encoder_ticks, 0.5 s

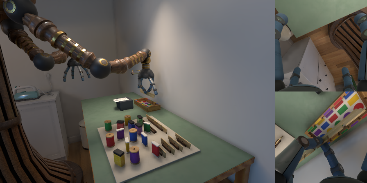R joints 49 47 -59 79 40 -104 30, 738 -430 145, -1 0 -100, 94 -34 -1, 0, tips 0 -7 178, 141 0 160, 0 10 178, -140 0 161. L joints -85 57 95 137 -64 -110 41, 447 139 252, 0 0 -100, 0 -100 0, 195, tips 0 110 179, 110 0 179, 0 -110 179, -110 0 179. Torso joints 456. Base. Camera -55 -1157 409, 67 70 -24, 71 -70 -5
2606,2581,1380,2944,2500,861,2394,0,0,-7,178,141,0,160,0,10,178,-140,0,161,1082,2702,3125,3606,1325,795,2519,195,0,110,179,110,0,179,0,-110,179,-110,0,179,456,0,0,2048

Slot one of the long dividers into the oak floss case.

2509,2599,1380,2805,2500,965,2403,0,0,19,159,141,0,160,0,-27,148,-140,0,161,1081,2703,3125,3607,1324,795,2520,195,0,110,179,110,0,179,0,-110,179,-110,0,179,456,0,0,2048
